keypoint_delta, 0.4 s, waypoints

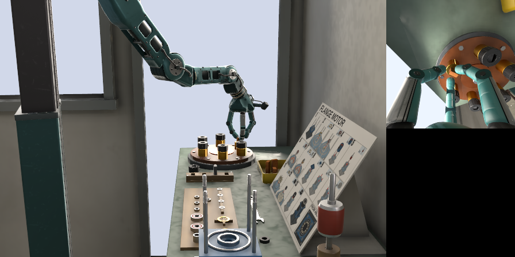R 174 422 1696, -1 100 0, -87 -1 -50, 23, tips 0 -20 153, 17 10 153, -17 10 153. Camera 505, 0 23 97, 100 2 0

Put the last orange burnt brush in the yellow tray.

R498509499490499495512500507t500505499i495497499m505497499
